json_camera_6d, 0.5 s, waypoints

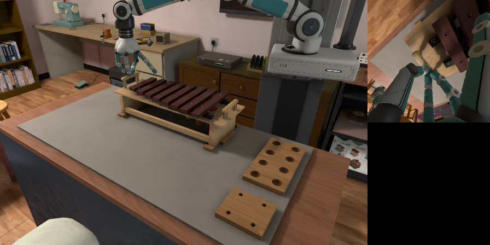R -237 -223 1161, -1 86 50, -56 41 -72, 5, tips 0 -11 146, 112 -36 129, 7 8 146, -7 8 146, -112 -36 129. Base. Camera 571, 0 -87 -50
{"arm": {"position": [-0.237, -0.223, 1.161], "rotation": [0.826, 0.287, -0.485, -0.564, 0.412, -0.716], "gripper": 0.005, "thumb": [0.000, -0.011, 0.146], "index": [0.112, -0.036, 0.129], "middle": [0.007, 0.008, 0.146], "ring": [-0.007, 0.008, 0.146], "little": [-0.112, -0.036, 0.129]}, "base": [0.000, 0.000, 0.000]}

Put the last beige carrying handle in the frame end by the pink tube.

{"arm": {"position": [-0.235, -0.208, 1.170], "rotation": [0.826, 0.280, -0.490, -0.564, 0.418, -0.712], "gripper": 0.008, "thumb": [0.000, -0.012, 0.147], "index": [0.112, -0.036, 0.129], "middle": [0.006, 0.010, 0.147], "ring": [-0.007, 0.009, 0.146], "little": [-0.112, -0.036, 0.129]}, "base": [0.000, -0.001, 0.000]}
